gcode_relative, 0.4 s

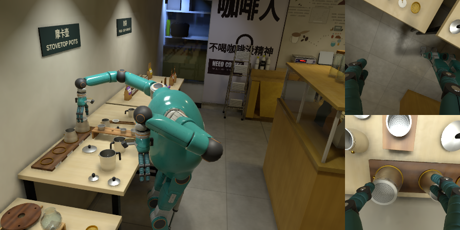R 526 -322 999, -1 0 -100, 27 96 0, 105, tips 0 -62 146, 12 61 147, -12 61 147. L 201 488 1110, 0 1 -100, 3 -100 -1, 126, tips 0 75 145, 12 -74 147, -12 -74 147. Base. Camera 289 1392 1734, -20 -90 -39, -98 20 5

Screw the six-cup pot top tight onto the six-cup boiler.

T1 G91 G1 X-36.1 Y88.5 Z11.2 A0.4 B0.0 C4.1 S108.2
